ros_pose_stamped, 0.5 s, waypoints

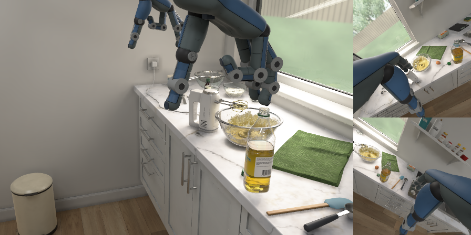R 669 -362 409, 0 0 -100, 100 0 0, 154, tips 26 -17 196, 41 167 199, 11 168 200, -19 64 116. L 748 298 427, 0 0 -100, -100 0 0, 154, tips 27 18 196, 41 -167 199, 11 -168 200, -18 -64 107. Camera 377 -911 580, 33 88 -33, 94 -35 2
right_pose: {position: {x: 0.6693, y: -0.3624, z: 0.4093}, orientation: {x: -0.707, y: -0.707, z: 0.000, w: 0.001}}
right_gripper: {position: 0.1536}
right_thumb: {thumb_x: 0.0264, thumb_y: -0.0175, thumb_z: 0.1963}
right_index: {index_x: 0.0412, index_y: 0.1668, index_z: 0.1986}
right_middle: {middle_x: 0.0108, middle_y: 0.1678, middle_z: 0.1996}
right_ring: {ring_x: -0.0185, ring_y: 0.0639, ring_z: 0.1161}
left_pose: {position: {x: 0.7483, y: 0.2984, z: 0.4272}, orientation: {x: 0.707, y: -0.707, z: -0.001, w: 0.000}}
left_gripper: {position: 0.1536}
left_thumb: {thumb_x: 0.0265, thumb_y: 0.0177, thumb_z: 0.1963}
left_index: {index_x: 0.0415, index_y: -0.1668, index_z: 0.1986}
left_middle: {middle_x: 0.0110, middle_y: -0.1677, middle_z: 0.1996}
left_ring: {ring_x: -0.0184, ring_y: -0.0642, ring_z: 0.1071}

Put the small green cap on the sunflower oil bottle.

right_pose: {position: {x: 0.6715, y: -0.3594, z: 0.4094}, orientation: {x: -0.707, y: -0.707, z: 0.000, w: 0.001}}
right_gripper: {position: 0.1333}
right_thumb: {thumb_x: 0.0265, thumb_y: -0.0027, thumb_z: 0.1982}
right_index: {index_x: 0.0415, index_y: 0.1517, index_z: 0.1997}
right_middle: {middle_x: 0.0109, middle_y: 0.1557, middle_z: 0.1996}
right_ring: {ring_x: -0.0185, ring_y: 0.0649, ring_z: 0.1061}
left_pose: {position: {x: 0.7484, y: 0.2984, z: 0.4272}, orientation: {x: 0.707, y: -0.707, z: -0.001, w: 0.000}}
left_gripper: {position: 0.1333}
left_thumb: {thumb_x: 0.0266, thumb_y: 0.0028, thumb_z: 0.1982}
left_index: {index_x: 0.0415, index_y: -0.1520, index_z: 0.1997}
left_middle: {middle_x: 0.0110, middle_y: -0.1555, middle_z: 0.1995}
left_ring: {ring_x: -0.0181, ring_y: -0.0640, ring_z: 0.1075}
